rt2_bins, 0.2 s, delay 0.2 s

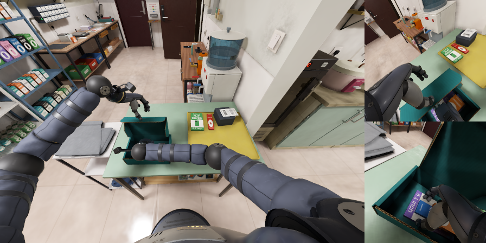R 500 164 836, 0 14 -99, 100 -7 -1, 58, tips 15 10 124, 23 83 125, 6 83 125, -10 40 66, -21 39 60. L 579 122 1069, -19 -23 -96, -93 35 10, 52, tips 15 -14 124, 24 -80 125, 6 -81 126, -10 -40 66, -21 -39 59. Base. Head -8 48. Camera 129 -10 1487, 66 -9 -74, -13 -99 0

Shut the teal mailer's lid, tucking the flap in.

0 128 128 128 128 128 128 114 128 131 128 128 125 128 128 124 128 128 128 128 128 128 128 128 128 128 128 128 128 117 128 128 128 128 128 128 128 128 128 128 128 128 128 128 128 128 128 128 128 128
